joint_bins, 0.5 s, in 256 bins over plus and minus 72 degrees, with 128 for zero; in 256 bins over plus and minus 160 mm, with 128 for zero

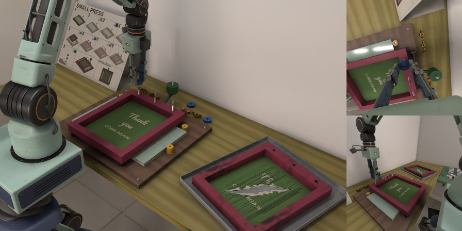R joints -15 28 -8 99 4 53 -84, 526 77 943, 1 0 -100, 100 -1 1, 33. Torso joints 325. Base. Camera -387 -781 1621, 66 49 -56, 62 -79 3

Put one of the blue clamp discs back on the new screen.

128 130 128 130 128 124 128 43 128 128 128 128
